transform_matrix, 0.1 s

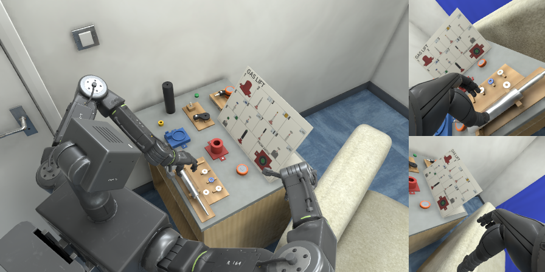R 466 -326 1046, 0 0 -100, 100 0 0, 81, tips 13 -10 103, 18 89 104, 3 90 105, -11 90 102, -24 88 86. L 427 57 846, 0 0 -100, -91 41 0, 41, tips 13 -13 104, 20 -66 105, 5 -67 106, -8 -34 55, -18 -33 50. Base. Camera -88 -389 1865, 53 37 -77, 56 -83 -1
right matrix: -0.002 1.000 -0.003 0.466 1.000 0.002 0.001 -0.326 0.001 -0.003 -1.000 1.046; gripper: 0.081; thumb: 0.013 -0.010 0.103; index: 0.018 0.089 0.104; middle: 0.003 0.090 0.105; ring: -0.011 0.090 0.102; little: -0.024 0.088 0.086
left matrix: -0.412 -0.911 -0.001 0.427 -0.911 0.412 0.005 0.057 -0.004 0.003 -1.000 0.846; gripper: 0.041; thumb: 0.013 -0.013 0.104; index: 0.020 -0.066 0.105; middle: 0.005 -0.067 0.106; ring: -0.008 -0.034 0.055; little: -0.018 -0.033 0.050
base: 0.000 0.000 0.000

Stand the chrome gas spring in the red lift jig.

right matrix: -0.001 1.000 -0.002 0.466 1.000 0.001 0.000 -0.326 0.000 -0.002 -1.000 1.046
left matrix: -0.440 -0.898 0.003 0.424 -0.898 0.440 0.000 0.054 -0.001 -0.002 -1.000 0.817; thumb: 0.013 -0.012 0.104; ring: -0.008 -0.034 0.056; little: -0.018 -0.033 0.051
